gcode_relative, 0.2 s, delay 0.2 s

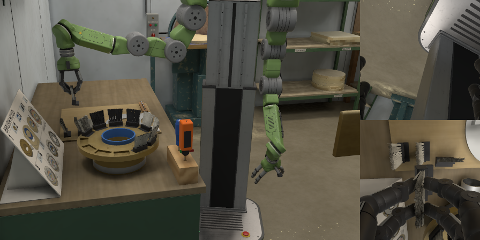R 299 -693 1066, 3 6 -100, -33 94 4, 2, tips 18 -8 145, 18 10 146, -18 10 146, -18 -8 145. L 88 215 595, -53 0 -85, 36 -90 -23, 126, tips 18 74 147, 18 -74 147, -18 -74 147, -18 74 147. Base. Camera 1853 -97 1577, -93 -7 -37, -9 100 2

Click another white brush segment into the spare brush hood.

T1 G91 G1 X15.3 Y13.7 Z9.0 A0.5 B0.1 C0.0 S0.0
